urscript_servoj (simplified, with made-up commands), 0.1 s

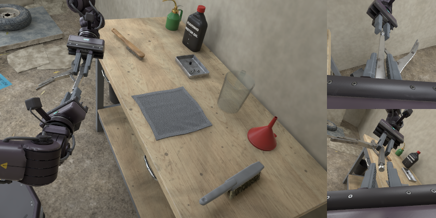R joints 42 0 -52 45 -72 29 136, 422 194 1069, -34 93 -10, 69 32 65, 21. L joints 11 90 -62 101 4 52 -134, 385 294 1070, 32 -89 -32, -94 -34 0, 19. Torso joints 930. Camera 770 -289 1600, -13 72 -68, 93 33 17
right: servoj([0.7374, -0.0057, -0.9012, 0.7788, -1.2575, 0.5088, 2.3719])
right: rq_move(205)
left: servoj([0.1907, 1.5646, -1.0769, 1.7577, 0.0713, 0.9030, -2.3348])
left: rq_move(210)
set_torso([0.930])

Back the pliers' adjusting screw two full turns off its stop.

right: rq_move(254)
left: servoj([0.1903, 1.5651, -1.0770, 1.7574, 0.0745, 0.9064, -2.3304])
left: rq_move(255)
